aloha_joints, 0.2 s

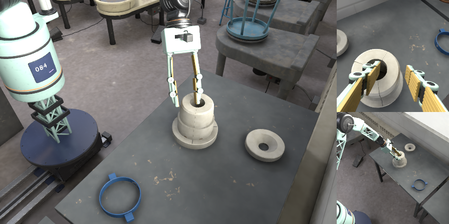R joints -16 44 105 -70 32 -58, 903 71 178, 41 -40 -82, -70 -71 0, 63. Torso joints 166. Camera 1249 -548 808, -40 59 -70, 83 56 0
[-0.276, 0.761, 1.834, -1.220, 0.562, -1.020, 0.36, 0.166]

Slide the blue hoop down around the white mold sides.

[-0.272, 0.711, 1.842, -1.151, 0.581, -1.107, 0.58, 0.166]
